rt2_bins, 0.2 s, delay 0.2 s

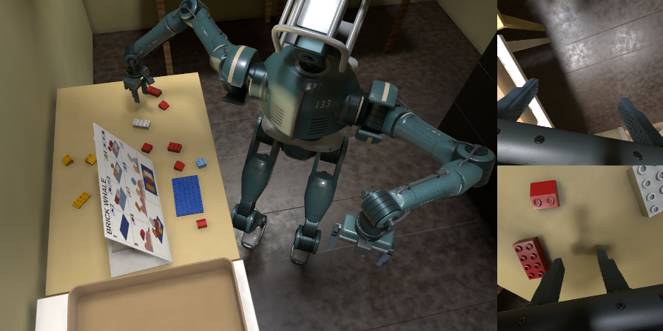R -67 -678 48, -1 0 -100, 99 -11 -1, 46. L 477 246 351, 0 0 -100, 0 100 0, 110. Base. Camera 986 107 1292, -57 -16 -81, -33 94 4

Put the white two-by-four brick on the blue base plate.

0 157 142 129 128 128 149 149 128 128 128 128 128 128 0 128 128 128
